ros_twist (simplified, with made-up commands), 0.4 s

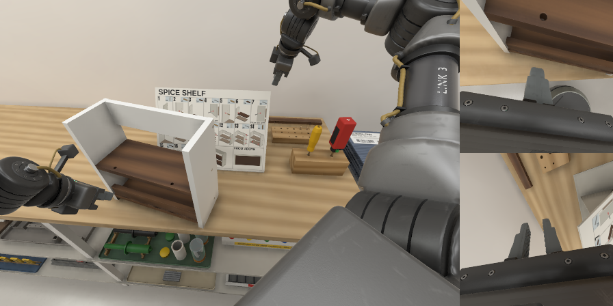R 566 -619 289, 41 -23 -88, -50 75 -43, 22. L 560 20 129, 29 -44 -85, -83 -55 0, 0. Base. Head -38 42. Camera 116 -51 559, 58 -46 -67, -62 -79 0

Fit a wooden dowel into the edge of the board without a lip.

right_twist: {linear: {x: -0.034, y: -0.197, z: -0.167}, angular: {x: 0.44, y: -0.08, z: -0.80}}
right_gripper: {position: 0.022}
left_twist: {linear: {x: 0.000, y: 0.000, z: 0.000}, angular: {x: 0.00, y: 0.00, z: 0.00}}
left_gripper: {position: 0.001}
cmd_vel: {linear: {x: 0.000, y: 0.000}, angular: {z: 0.000}}
head: {pan: 0.00, tilt: 0.00}
